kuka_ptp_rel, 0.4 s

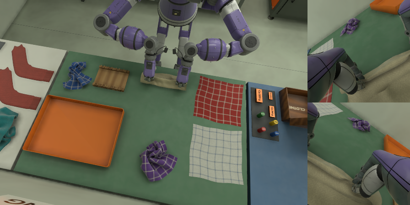R joints 89 42 -82 125 29 -84 83, 466 -75 44, 0 5 -100, 100 0 0, 0, tips 16 31 124, 21 44 123, 4 44 124, -12 47 122. L joints 96 45 -90 126 30 -80 87, 466 84 43, 0 -6 -100, -100 0 0, 0, tips 15 -33 124, 21 -47 124, 4 -46 124, -13 -47 122. Torso joints 398. Base. Camera 992 16 971, -37 -5 -93, -18 98 2

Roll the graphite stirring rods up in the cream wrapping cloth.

R: PTP_REL {A1 -0.41, A2 -0.04, A3 -0.18, A4 -0.24, A5 -0.51, A6 0.30, A7 0.05}
L: PTP_REL {A1 -0.49, A2 -0.10, A3 -0.16, A4 -0.28, A5 -0.58, A6 0.26, A7 0.09}
L: GRIP(0.3)
